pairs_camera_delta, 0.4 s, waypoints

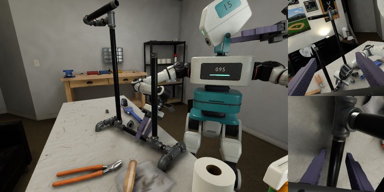R -14 212 719, -45 89 -8, -58 -36 -73, 46. L 419 -259 620, -98 10 18, 17 -12 98, 92. Camera 424, -2 -96 -26

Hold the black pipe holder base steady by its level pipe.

R: position x=-1 y=-46 z=+18 rotation rx=-2.1 ry=+4.0 rz=-2.5 grip=+8 | L: position x=-78 y=+98 z=+25 rotation rx=-15.9 ry=+10.2 rz=-8.4 grip=-55
